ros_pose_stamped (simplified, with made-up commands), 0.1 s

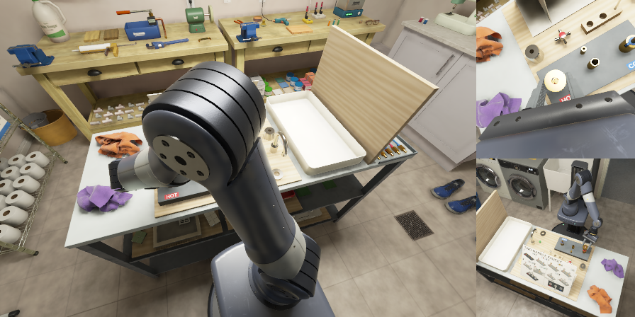R 443 264 130, 55 -16 -82, -27 -96 0, 40. Base. Head -17 52. Camera 13 132 682, 59 -18 -78, -30 -96 0
pose: {position: {x: 0.4433, y: 0.2637, z: 0.1304}, orientation: {x: 0.945, y: -0.130, z: 0.298, w: 0.042}}
gripper: {position: 0.0404}
base: {forward: 0.0000, left: 0.0000, turn_left: 0.000}
head: {pan: -0.300, tilt: 0.903}

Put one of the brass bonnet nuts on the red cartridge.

pose: {position: {x: 0.4438, y: 0.2637, z: 0.1286}, orientation: {x: 0.945, y: -0.130, z: 0.298, w: 0.042}}
gripper: {position: 0.0356}
base: {forward: 0.0002, left: -0.0002, turn_left: 0.001}
